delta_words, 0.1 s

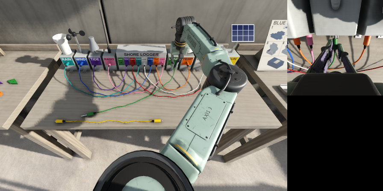R 191 490 656, 0 99 12, 100 0 1, 13. Base. Head 0 50. Camera 564, 0 77 64, 100 0 0

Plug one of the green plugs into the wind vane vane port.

R away 10 tipaway 0 close 13 B500500500
